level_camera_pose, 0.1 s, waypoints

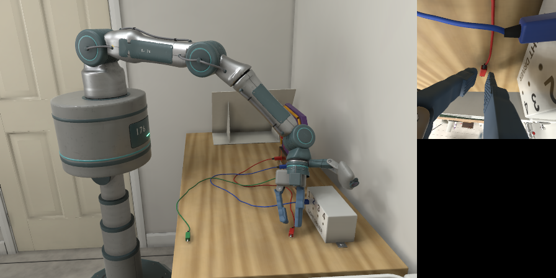R 228 528 783, -14 82 -56, 92 -10 -37, 20. Base. Camera 562, -1 32 95, 100 3 0
R557632446486582444592490463020 B500500500

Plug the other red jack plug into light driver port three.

R557634446486581443592490463020
